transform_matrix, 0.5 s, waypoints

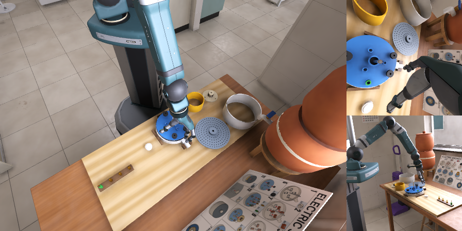R 451 373 120, 37 -38 -85, -12 89 -45, 96, tips 15 -12 123, 24 102 126, 6 106 125. Base. Camera 732 419 748, -51 -10 -86, -23 97 2
matrix: -0.924 -0.116 0.365 0.451 -0.263 0.886 -0.382 0.373 -0.279 -0.448 -0.849 0.120; gripper: 0.096; thumb: 0.015 -0.012 0.123; index: 0.024 0.102 0.126; middle: 0.006 0.106 0.125
base: 0.000 0.000 0.000

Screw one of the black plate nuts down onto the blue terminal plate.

matrix: -0.267 -0.736 0.622 0.469 -0.961 0.249 -0.118 0.372 -0.068 -0.630 -0.774 0.122; thumb: 0.015 -0.013 0.123; index: 0.024 0.106 0.124
